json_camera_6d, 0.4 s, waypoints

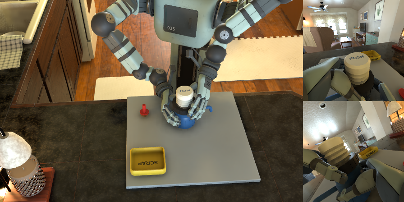R 116 42 1152, 81 50 -30, -57 57 -59, 74, tips 13 -4 105, 17 83 105, 3 82 107, -10 82 104. L 115 10 1119, -66 63 41, -22 -68 70, 81, tips 7 23 97, 18 -96 101, 4 -98 104, -11 -101 98. Base. Camera 1799, -3 -72 -69
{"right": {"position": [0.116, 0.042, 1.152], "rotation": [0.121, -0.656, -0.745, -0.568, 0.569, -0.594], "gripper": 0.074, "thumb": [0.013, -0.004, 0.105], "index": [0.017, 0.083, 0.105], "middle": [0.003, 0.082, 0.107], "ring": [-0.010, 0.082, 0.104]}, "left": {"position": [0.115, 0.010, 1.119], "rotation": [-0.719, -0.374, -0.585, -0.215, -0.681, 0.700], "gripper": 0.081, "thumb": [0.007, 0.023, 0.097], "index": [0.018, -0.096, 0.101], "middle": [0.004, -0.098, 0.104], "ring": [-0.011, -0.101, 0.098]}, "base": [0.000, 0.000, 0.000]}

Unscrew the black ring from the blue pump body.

{"right": {"position": [0.115, 0.041, 1.152], "rotation": [0.119, -0.656, -0.745, -0.568, 0.570, -0.593], "gripper": 0.059, "thumb": [0.013, 0.023, 0.107], "index": [0.016, 0.071, 0.106], "middle": [0.004, 0.067, 0.106], "ring": [-0.009, 0.078, 0.104]}, "left": {"position": [0.113, 0.009, 1.118], "rotation": [-0.680, -0.681, -0.272, 0.397, -0.653, 0.645], "gripper": 0.081, "thumb": [0.007, 0.023, 0.097], "index": [0.019, -0.097, 0.101], "middle": [0.004, -0.099, 0.104], "ring": [-0.011, -0.101, 0.098]}, "base": [0.000, 0.000, 0.000]}
